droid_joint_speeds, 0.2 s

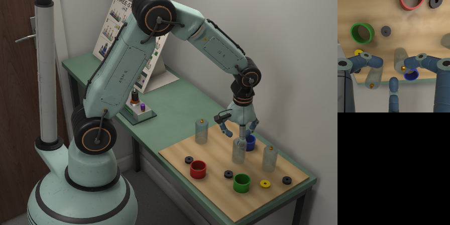R joints 19 17 111 4 45 -79, 407 -144 981, -1 1 -100, 54 84 0, 41, tips 0 -29 133, 24 14 132, -25 15 133. Torso joints 283. Base. Camera -465 -1045 1991, 45 67 -59, 83 -56 -1

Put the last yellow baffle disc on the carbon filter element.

[0.43, 0.30, -0.40, 0.10, 0.11, -0.46, 0.71, 0.000, 0.000, 0.000, 0.000, 0.000, 0.000, 0.000, 0.000, 0.000, 0.000, 0.000, 0.000, 0.00]
